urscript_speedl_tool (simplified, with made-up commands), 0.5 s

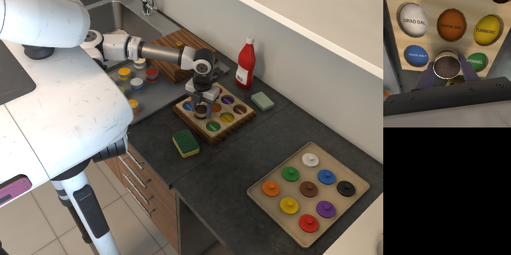R 44 893 878, 0 100 0, 86 0 -51, 51. Base. Camera 951, 1 75 67, 100 -1 0

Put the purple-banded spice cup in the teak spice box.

speedl(in_tool([0.000, -0.001, -0.001, 0.00, 0.00, 0.00]), a=5)
rq_move(98)
set_base([0.000, 0.000, 0.000])
